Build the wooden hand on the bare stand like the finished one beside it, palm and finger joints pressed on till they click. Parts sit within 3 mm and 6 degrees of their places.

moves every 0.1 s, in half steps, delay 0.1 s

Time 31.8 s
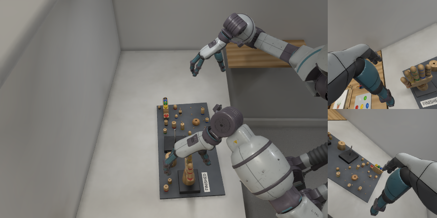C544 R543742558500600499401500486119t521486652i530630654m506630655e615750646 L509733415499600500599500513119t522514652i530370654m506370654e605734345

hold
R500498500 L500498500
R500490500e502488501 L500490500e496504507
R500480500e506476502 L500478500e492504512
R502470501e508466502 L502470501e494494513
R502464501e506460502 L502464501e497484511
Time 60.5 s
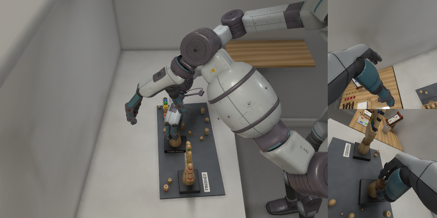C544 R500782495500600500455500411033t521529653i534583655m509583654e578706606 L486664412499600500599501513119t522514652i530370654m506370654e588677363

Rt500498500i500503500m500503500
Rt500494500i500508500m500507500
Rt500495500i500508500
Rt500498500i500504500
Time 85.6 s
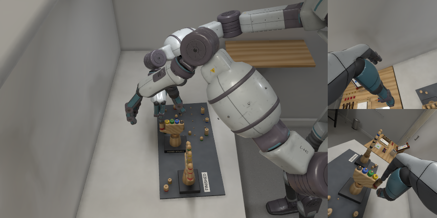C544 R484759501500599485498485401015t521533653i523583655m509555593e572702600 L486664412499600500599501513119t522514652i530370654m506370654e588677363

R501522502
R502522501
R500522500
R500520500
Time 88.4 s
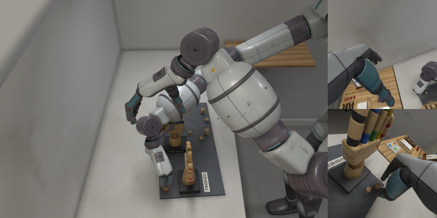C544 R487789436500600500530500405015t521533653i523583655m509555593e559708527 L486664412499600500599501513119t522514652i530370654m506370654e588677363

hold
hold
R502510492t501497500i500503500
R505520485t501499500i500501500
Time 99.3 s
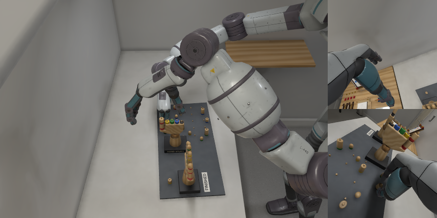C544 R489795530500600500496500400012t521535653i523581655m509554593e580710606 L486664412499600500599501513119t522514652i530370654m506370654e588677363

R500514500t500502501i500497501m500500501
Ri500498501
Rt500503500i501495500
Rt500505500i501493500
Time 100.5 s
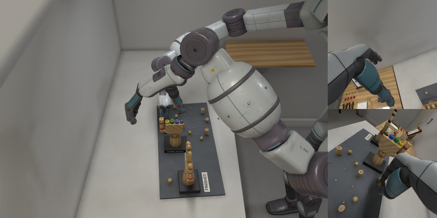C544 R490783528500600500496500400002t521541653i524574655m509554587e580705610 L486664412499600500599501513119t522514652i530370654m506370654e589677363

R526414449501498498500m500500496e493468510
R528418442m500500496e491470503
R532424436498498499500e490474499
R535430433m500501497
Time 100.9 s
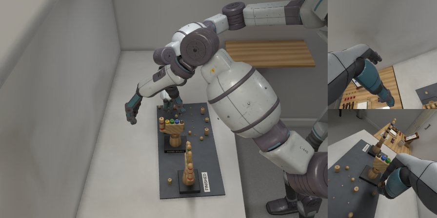C544 R495764518500600501496501400002t521542653i525574655m509554582e579698613 L486664412499600500599501513119t522514652i530370654m506370654e588677363

R538434428
R539446426
R536462429
R530484440498498499500e484496483
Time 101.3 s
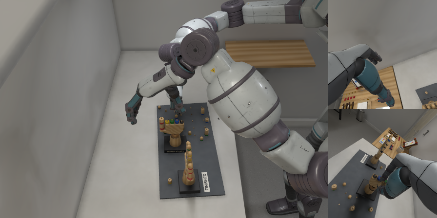C544 R503751503500600500497500400003t521542653i525574655m509555579e576694611 L486664412499600500599501513119t522514652i530370654m506370654e588677363

R520510462
R506524485
R501520498
hold
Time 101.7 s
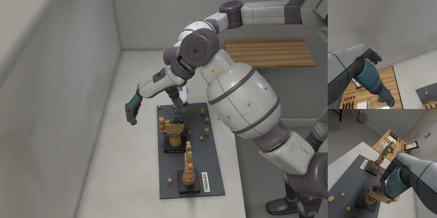C544 R507751494500600500498500400003t521542653i525574655m509555579e574695608 L486664412499600500599501513119t522514652i530370654m506370654e588678363

hold
hold
R502502501
R502504501
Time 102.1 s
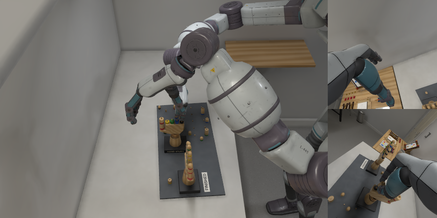C544 R507752494500600499498499400003t521542653i525574655m509555579e575695608 L486664412499600500599501513119t522514652i530370654m506370654e588677363

R502506501
R502508501
R502506501
R500506500
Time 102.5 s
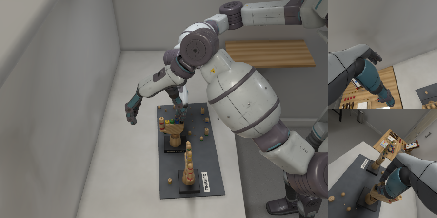C544 R508753494500600499498499400003t521542653i525574655m509555579e575695608 L486664412499600500599501513119t522514652i530370654m506370654e588678363

R500506500
R500508500
R500506500
R500506500t503511497m500501499
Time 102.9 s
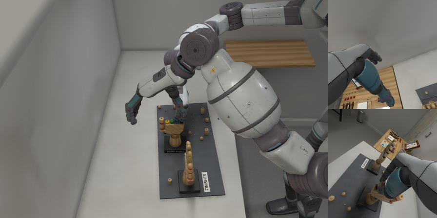C544 R508755495500600499498499400003t521542653i525574655m509555579e575696608 L486664412499600500599501513119t522514652i530370654m506370654e588678363

R500504500
R500504500
hold
hold
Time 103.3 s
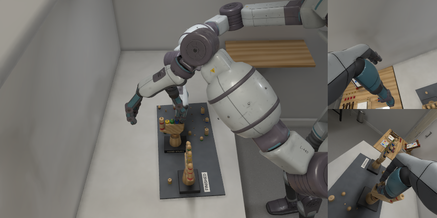C544 R508755495500600499498499400003t522541653i525574655m509556578e575697608 L486664412499600500599501513119t522514652i530370654m506370654e588678363

Rt502508498i501492498
Rt500503499i500497499
Rt500499500i500501500
hold
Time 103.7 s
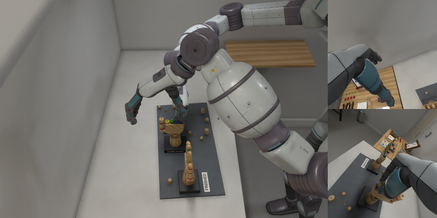C544 R508755495500600499498499400004t522541653i524574655m509556578e575697608 L486664412499600500599501513119t522514652i530370654m506370654e588678363

Rt500499500i500501500
hold
Rt501497500i500503500
Rt501497500
Rt500498500i499503500m500500502
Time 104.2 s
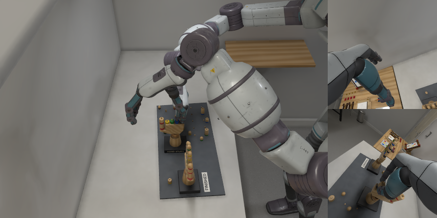C544 R508756495500600499498499400007t522539653i524577655m509556578e575697608 L486664412499600500599501513119t522514652i530370654m506370654e588678363

Rm500499507
Rt499500500
Rm500501506
Rm500502505
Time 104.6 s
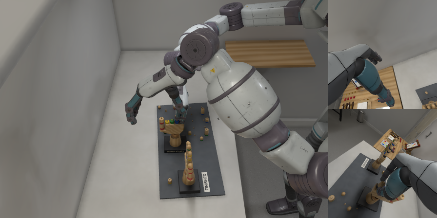C544 R508756495500600499498499400010t522537653i523580655m509555584e575697608 L486664412499600500599501513119t522514652i530370654m506370654e588678363

Rm500500503
R500498500m499500503
R500486500
R500474500m500500502
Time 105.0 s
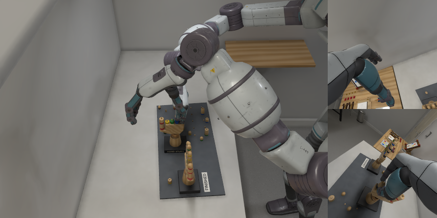C544 R508756495500600499498499400011t522537653i523580655m509556589e575697608 L486664412499600500599501513119t522514652i530370654m506370654e588678363

R499468502
R500470506496500499500m500499502
R498476520490500499500
R497486530483500501500
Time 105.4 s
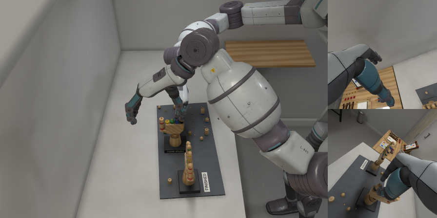C544 R508749495500600497498497400010t522537653i523580655m509555592e576695610 L486664412499600500599501513119t522514652i530370654m506370654e588678363

R499498531481500501500m500500501
R499506523484500499500
R498510512e511506512
R498512501e503500503
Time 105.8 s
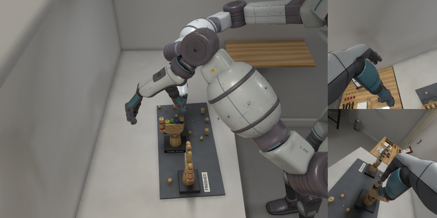C544 R507748500500599487498487401010t522537653i523580655m508555593e581697615 L486664412499600500599501513119t522514652i530370654m506370654e588678363

R499514498
R500514500
R501520502
R501522502
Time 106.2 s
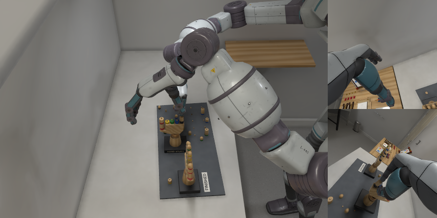C544 R507750500500599485498485401010t522537653i524579655m508555593e581698615 L486664412499600500599501513119t522514652i530370654m506370654e589677363

R499524502
Ri500501500
hold
hold
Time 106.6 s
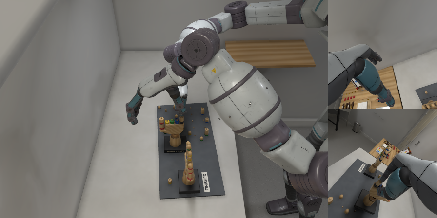C544 R507750500500599484498484401010t522537653i523580655m508555593e582698615 L487664412499600500599501513119t522514652i530370654m506370654e589678363

R501500502
R502484509
R501490525506500500500
R503506547506500500500i500499500
